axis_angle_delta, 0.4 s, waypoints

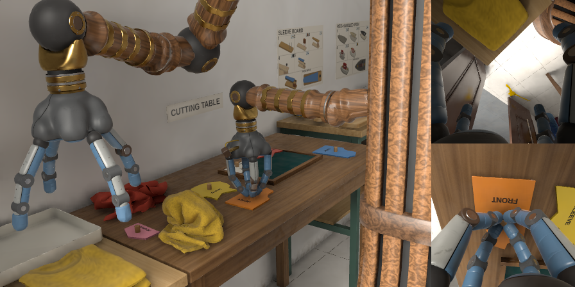R 420 -97 27, -5 1 -100, 76 -64 -4, 9, tips 0 -14 178, 14 -1 179, 1 14 178, -13 -1 179. L 302 517 241, 0 0 -100, 0 -100 0, 195, tips 0 110 179, 110 0 179, 0 -110 179, -110 0 179. Base. Camera -351 898 514, 65 -72 -26, -75 -66 -6

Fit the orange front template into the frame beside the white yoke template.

right position: 0.0 0.0 0.5; gripper: 0.0; thumb: 0.0 1.3 -0.8; index: -2.1 0.1 -1.3; middle: 0.0 -1.9 -1.2; ring: 2.1 0.1 -1.3
left position: 0.0 -0.1 0.0; rotation: 0.62 -0.79 -0.01 0.1
base: 0.0 0.0 0.0
